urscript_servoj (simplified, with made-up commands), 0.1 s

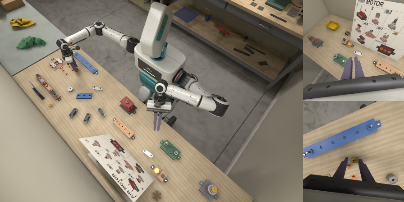R joints 107 85 -104 81 -89 94 -151, 394 -588 32, 0 0 -100, 54 84 0, 42. L joints 141 54 -106 129 -86 101 102, 410 287 223, 47 33 -82, 57 -82 0, 9. Torso joints 287. Base. Camera 700 456 1151, -38 -29 -88, -65 76 3
right: servoj([1.8707, 1.4760, -1.8111, 1.4118, -1.5526, 1.6371, -2.6340])
right: rq_move(170)
left: servoj([2.4522, 0.9446, -1.8562, 2.2549, -1.5007, 1.7691, 1.7833])
left: rq_move(236)
set_torso([0.287])
set_base([0.000, 0.000, 0.0000])

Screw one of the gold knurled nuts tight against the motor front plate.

right: servoj([1.8541, 1.4809, -1.8164, 1.4146, -1.5473, 1.6093, -2.6429])
set_base([0.000, 0.000, 0.0002])
